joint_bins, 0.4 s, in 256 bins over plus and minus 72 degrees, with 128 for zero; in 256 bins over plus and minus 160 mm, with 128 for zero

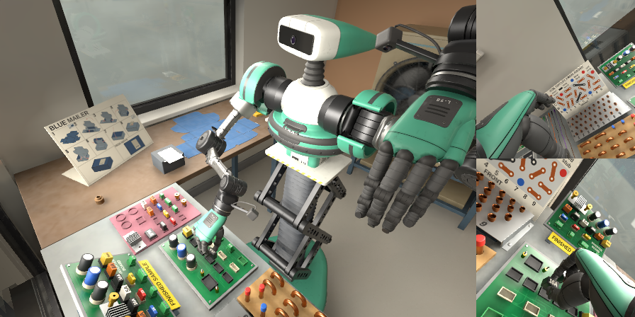R joints 46 18 -64 101 12 -88 64, 480 19 76, 0 0 -100, 100 -1 0, 3, tips 15 33 124, 16 59 126, 7 44 69, -9 41 61, -21 40 55. L joints 116 70 -61 92 85 -105 21, 439 388 539, 0 0 -100, -100 0 0, 96, tips 15 12 123, 21 -106 124, 4 -106 125, -13 -107 122, -28 -104 102. Torso joints 308. Base. Camera 775 449 783, -56 -60 -57, -73 69 0

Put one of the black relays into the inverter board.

126 123 125 121 124 132 130 0 128 128 128 128 128 128 128 128 128 128 128 128 128 128 128 128 128 128 128 128 128 128 255 128 128 128 128 128 128 128 128 128 128 128 128 128 128 128 128 128 128 128
